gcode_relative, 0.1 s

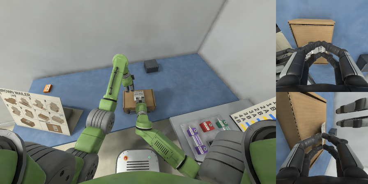R 466 -27 121, 88 4 -47, 47 2 88, 0, tips 18 -5 146, 18 6 147, -18 8 146, -18 -4 146. L 544 37 151, 0 -16 -99, 100 4 -1, 0, tips 19 4 146, 18 -8 146, -18 -7 147, -18 6 147. Base. Head -2 56. Camera 103 -3 768, 56 -2 -83, -3 -100 0

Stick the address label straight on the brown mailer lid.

T1 G91 G1 X-0.6 Y-0.8 Z-1.9 A-0.1 B2.2 C0.0 S0.0
T2 G91 G1 X1.3 Y-16.2 Z-8.0 A2.2 B0.0 C-0.3 S0.0
T2 M100 (thumb) 0.0 1.6 0.0
T2 M100 (middle) 0.0 -1.1 0.0
